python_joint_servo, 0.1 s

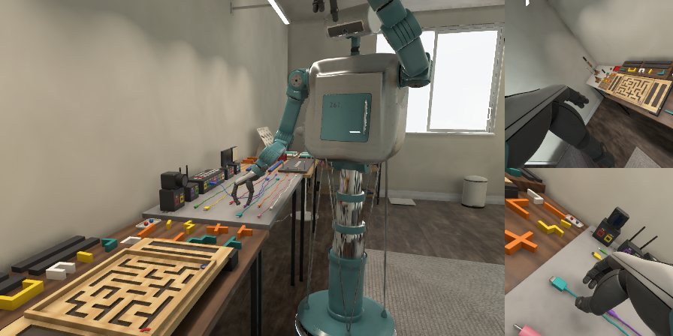R joints -7 21 -16 102 -19 -81 97, 354 -339 49, 14 7 -99, 32 -95 -2, 28, tips 15 25 124, 21 68 125, 4 68 126. L joints 107 2 -36 55 37 -113 30, 559 99 687, 0 0 -100, -100 0 0, 96, tips 15 12 123, 21 -106 124, 4 -106 125. Torso joints 469. Base. Camera 1432 473 436, -80 -57 -18, -58 82 0
right.servo_j([-0.119, 0.363, -0.283, 1.775, -0.337, -1.415, 1.700])
right.gripper.move(0.028)
right.move_thumb(0.015, 0.025, 0.124)
right.move_index(0.021, 0.068, 0.125)
right.move_middle(0.004, 0.068, 0.126)
left.servo_j([1.861, 0.030, -0.624, 0.964, 0.643, -1.978, 0.529])
left.gripper.move(0.096)
left.move_thumb(0.015, 0.012, 0.123)
left.move_index(0.021, -0.106, 0.124)
left.move_middle(0.004, -0.106, 0.125)
torso.move(0.469)
base.move(0.000, 0.000, 0.000)

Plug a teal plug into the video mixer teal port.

right.servo_j([-0.107, 0.357, -0.286, 1.758, -0.339, -1.410, 1.700])
right.gripper.move(0.029)
right.move_thumb(0.015, 0.026, 0.124)
right.move_index(0.021, 0.069, 0.125)
right.move_middle(0.004, 0.069, 0.126)
left.servo_j([1.861, 0.030, -0.624, 0.963, 0.643, -1.977, 0.528])
